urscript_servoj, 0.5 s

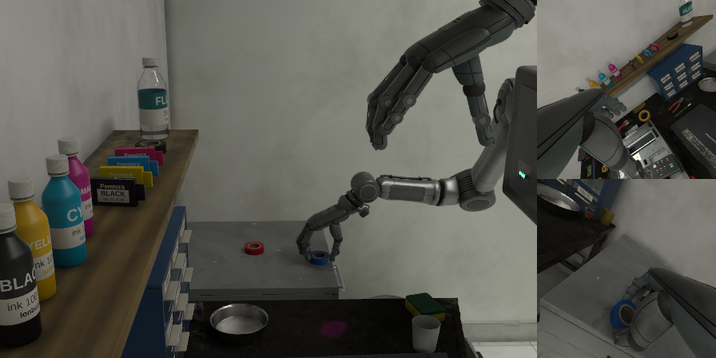R joints -4 42 105 37 -56 8, 531 -503 31, 7 0 -100, 100 4 8, 55, tips 18 19 148, 25 91 149, 4 92 149, -15 85 145, -33 88 130. L joints 21 136 124 119 -53 37, 449 407 624, 0 0 -100, -100 0 0, 114, tips 18 13 147, 25 -124 148, 5 -124 149, -15 -125 145, -33 -123 122. Torso joints 745. Camera 635 1172 811, 3 -95 -31, -100 -3 0
servoj([-0.0698, 0.7309, 1.8243, 0.6476, -0.9747, 0.1329]) # right
rq_move(133) # right
set_thumb([0.018, 0.019, 0.148]) # right
set_index([0.025, 0.091, 0.149]) # right
set_middle([0.004, 0.092, 0.149]) # right
set_ring([-0.015, 0.085, 0.145]) # right
set_little([-0.033, 0.088, 0.130]) # right
servoj([0.3614, 2.3751, 2.1565, 2.0730, -0.9202, 0.6400]) # left
rq_move(0) # left
set_thumb([0.018, 0.013, 0.147]) # left
set_index([0.025, -0.124, 0.148]) # left
set_middle([0.005, -0.124, 0.149]) # left
set_ring([-0.015, -0.125, 0.145]) # left
set_little([-0.033, -0.123, 0.122]) # left
set_torso([0.745])

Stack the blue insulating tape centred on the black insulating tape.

servoj([-0.0317, 0.7881, 1.9322, 0.6673, -1.0847, 0.1697]) # right
rq_move(165) # right
set_thumb([0.018, 0.023, 0.148]) # right
set_index([0.025, 0.089, 0.149]) # right
set_middle([0.004, 0.090, 0.148]) # right
set_ring([-0.015, 0.086, 0.145]) # right
